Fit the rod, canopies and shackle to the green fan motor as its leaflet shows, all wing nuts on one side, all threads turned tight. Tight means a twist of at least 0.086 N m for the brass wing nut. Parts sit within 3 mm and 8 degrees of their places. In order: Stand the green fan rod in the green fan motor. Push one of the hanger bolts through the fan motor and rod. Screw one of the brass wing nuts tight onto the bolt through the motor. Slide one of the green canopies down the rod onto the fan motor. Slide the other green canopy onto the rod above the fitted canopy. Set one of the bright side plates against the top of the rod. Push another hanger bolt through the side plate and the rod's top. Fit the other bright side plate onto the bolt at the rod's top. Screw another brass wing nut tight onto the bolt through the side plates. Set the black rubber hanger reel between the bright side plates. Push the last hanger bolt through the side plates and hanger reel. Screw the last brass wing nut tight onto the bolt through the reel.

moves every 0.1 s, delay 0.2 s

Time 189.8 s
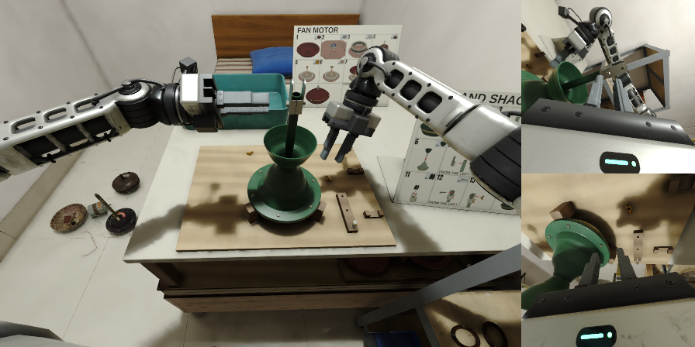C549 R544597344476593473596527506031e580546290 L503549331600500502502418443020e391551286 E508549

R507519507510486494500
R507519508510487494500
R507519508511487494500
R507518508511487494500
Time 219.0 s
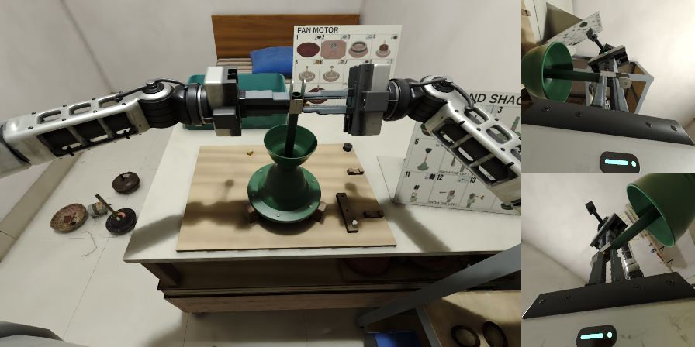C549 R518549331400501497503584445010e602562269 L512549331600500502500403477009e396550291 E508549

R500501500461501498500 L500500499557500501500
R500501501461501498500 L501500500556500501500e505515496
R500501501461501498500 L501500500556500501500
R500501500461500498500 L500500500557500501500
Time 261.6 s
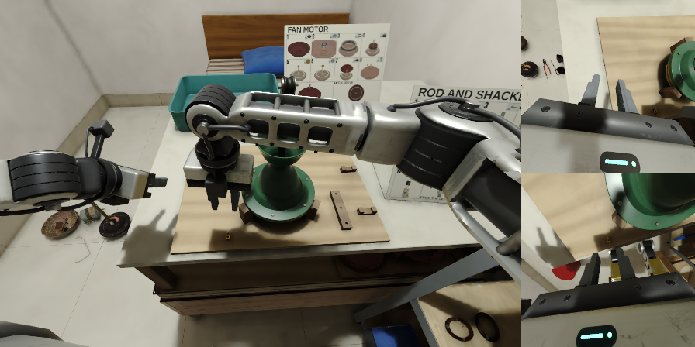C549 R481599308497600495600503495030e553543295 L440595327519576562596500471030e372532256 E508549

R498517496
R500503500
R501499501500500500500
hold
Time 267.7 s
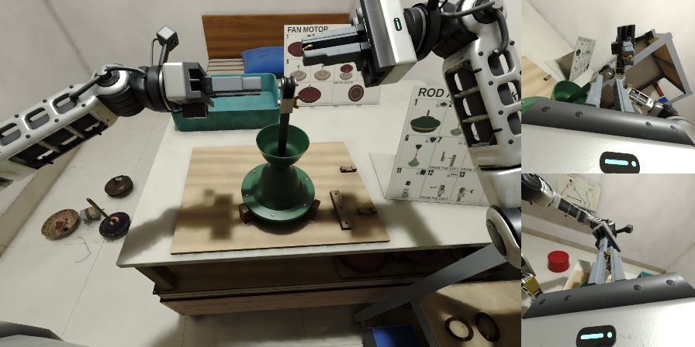C549 R517533331401508494490446584010e589569275 L500541331600500506505439421021e391557282 E508549

R489510500
R489503500
hold
R500500500
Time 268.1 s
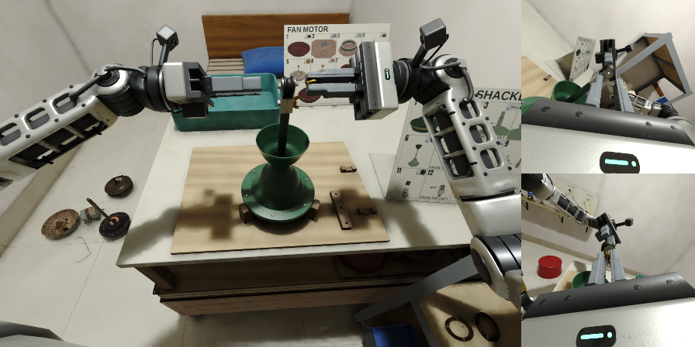C549 R517541332400499494495442582010e586573272 L500541331600500506505439421021e391557282 E508549

hold
L502500500499501500500
L510500501496501500500
L518500501493502499500
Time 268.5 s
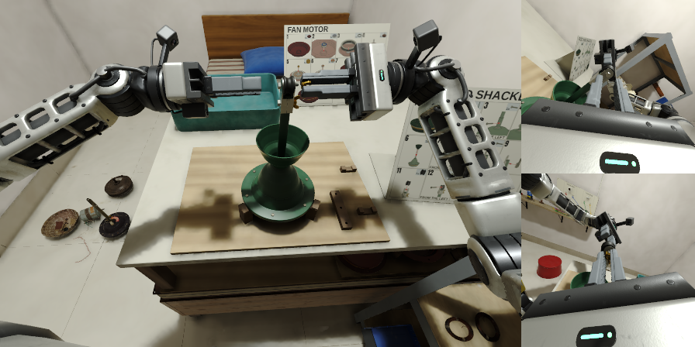C549 R516541332400500494495442582010e586574272 L500541331600500506505439421021e391557282 E508549

L518501501492502499500
L514501501494501499500
L508500501497501500500
hold
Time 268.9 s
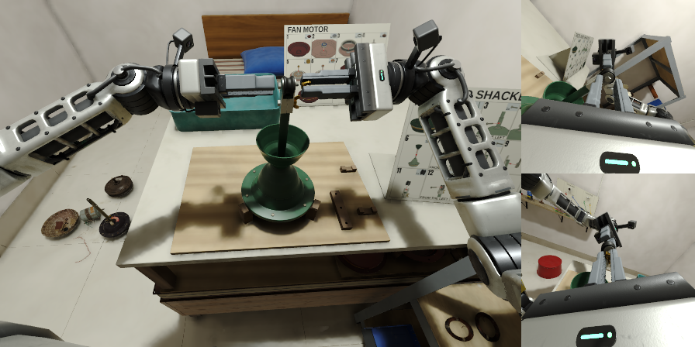C549 R516541332400500494495442582010e586574272 L506541331600499504502432427021e395557286 E508549

L500500500
hold
hold
hold
L500500500500500500479
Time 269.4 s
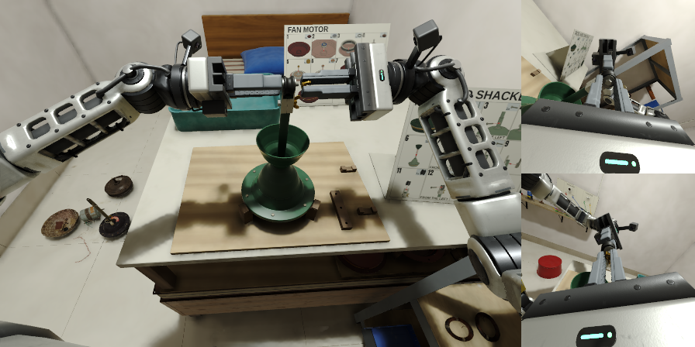C549 R516541332400500494495442582010e586574272 L508541332600499503502430429021e397557288 E508549

hold
hold
hold
L500500500499499500500
L501500500499498501500
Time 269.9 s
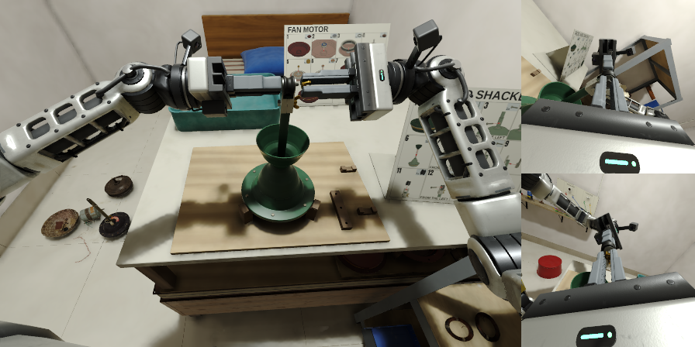C549 R516541332400500494495442582010e586574272 L508541332600499503502430429009e397557288 E508549

L501500500500498501500
hold
hold
R499499501
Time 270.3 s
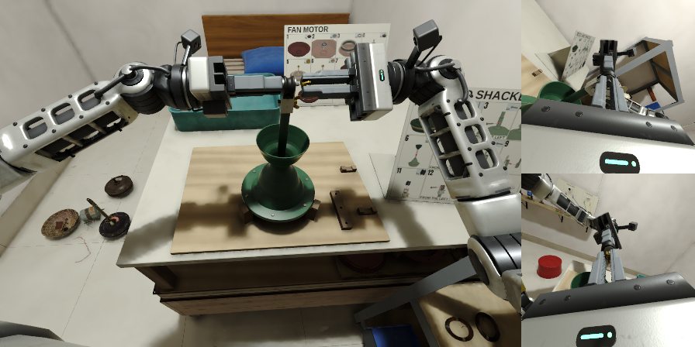C549 R516541332400500494495442582010e586574272 L508541332600500505504430429009e396556288 E508549

hold
hold
R499500500
hold
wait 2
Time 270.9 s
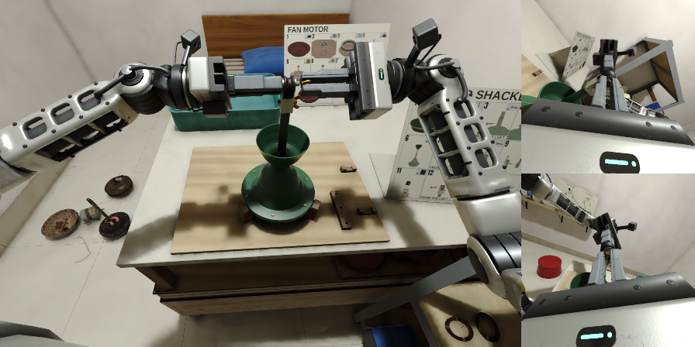C549 R516541332400500494495442582010e586573273 L508541332600500505504430429009e396556288 E508549

R499500500
R498500500
R497500500
R497500500
R497500500
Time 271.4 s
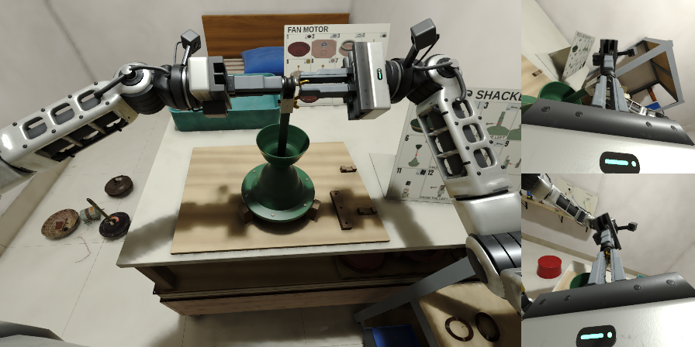C549 R515541332400500494495442582010e586573273 L508541332600500505504430429009e396556288 E508549

R498500500
R499500500
hold
hold
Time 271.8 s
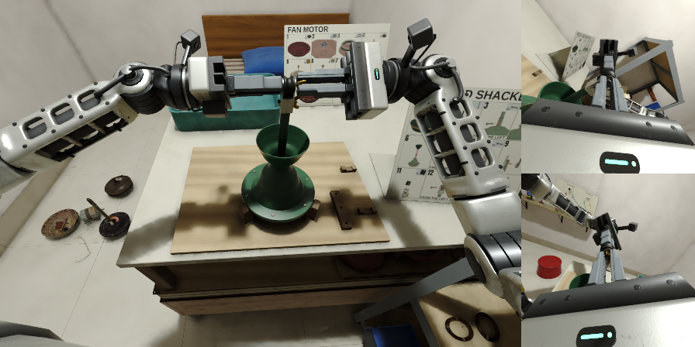C549 R515541332400500494495442582010e585573273 L508541332600500505504430429009e396556288 E508549

L501500500477499499500
L501500500454499498500
L501500500445500497500
L500500500444500497500
L500500500444500497500
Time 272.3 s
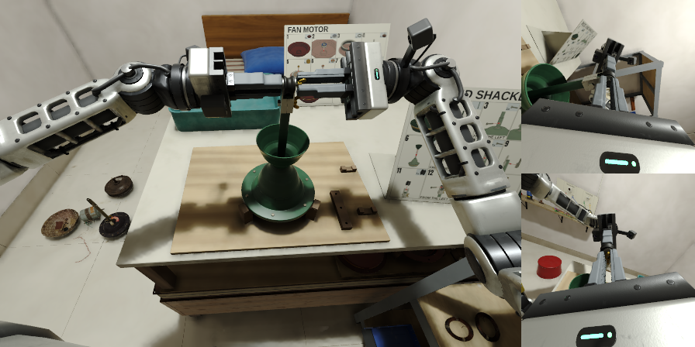C549 R515541332400500494495443582010e585573273 L508541332600501506503406465009e395553288 E508549

L500500500444500497500
L500501500444500497500
L500501500448499497500
L500501500467499498500
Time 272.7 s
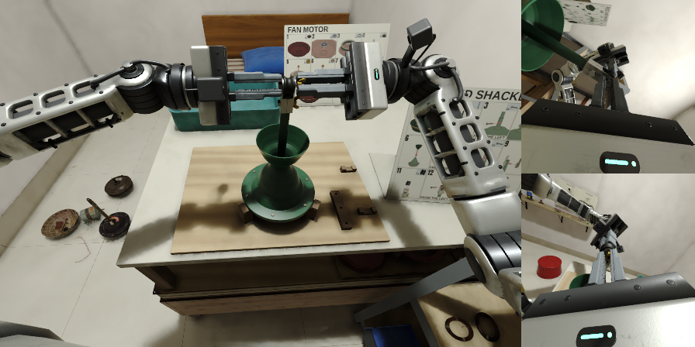C549 R514541332400500494495443582010e585573273 L508541332600500505498411545010e393547289 E508549

hold
L500500500498501500500
hold
hold
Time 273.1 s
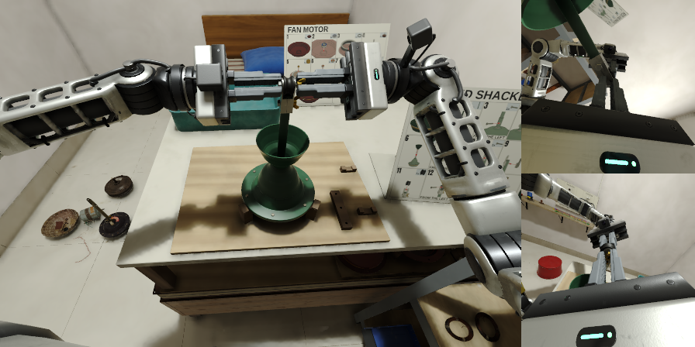C549 R514541332400500494495443582010e585573273 L508541332600500506495435576009e392543290 E508549

R500500500492500499500 L501500500523500502500
R500500500484500499500 L501500500546500503500e501508499
R500500500481500499500 L500500499555500503500
R499500500481500499500 L500500500556500503500
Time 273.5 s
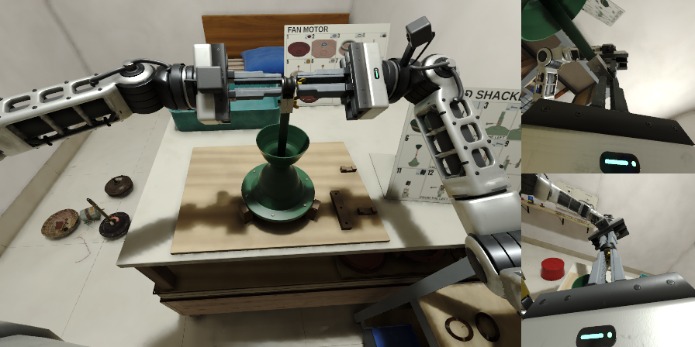C549 R514541332400500494495453588010e586573273 L508541332600501506497414551009e393545289 E508549

R500500500481500499500 L500500500556501504500
R500500500480500499500 L500500500556501504500
R500500501480500498500 L500501500556500503500
R500500501481500498500 L500501500556500503500
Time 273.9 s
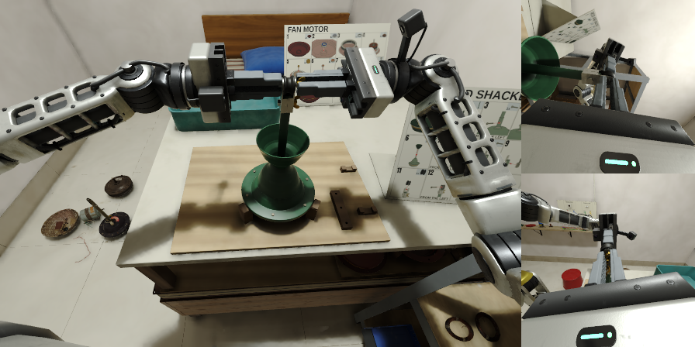C549 R514541332400499494494476597010e587572273 L508541332600501505502402481009e394550289 E508549

R500500500481501499500 L500500500556500503500
R500500500481501499500 L501500500556501503500
R500500500481500499500 L501500500556501503500
R500500500481500499500 L500501500556500503500
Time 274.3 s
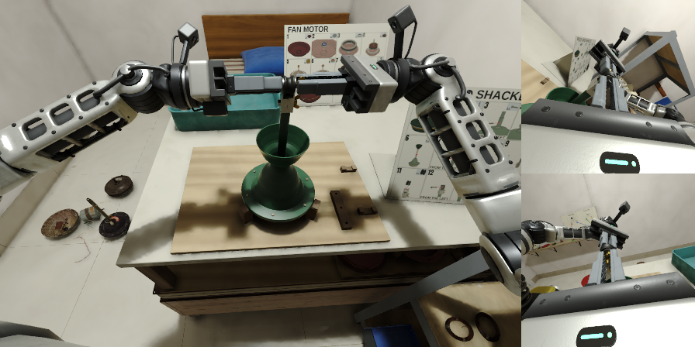C549 R514541332400500494494505600010e589571273 L508541332600500506505448414009e396557287 E508549

R500500500480500499500 L500501500556500503500
R500500500480500499500 L500501500556500504500
R500500501481500499500 L500501500556500504500e508512498
R500500500481500499500 L500501500556500504500
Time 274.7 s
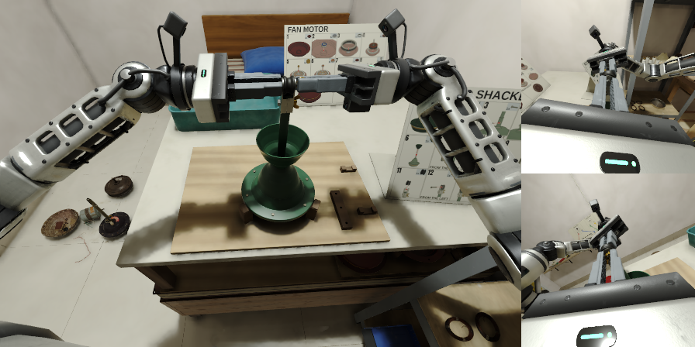C549 R514541332400500494495534594010e591570273 L508541332600500506505529404009e400565286 E508549

R500500500481500498500 L500501500556501504500
R500500500482500499500 L500501500552501503500
R500500501489500499500 L500501500533500502500
L500500500512500501500
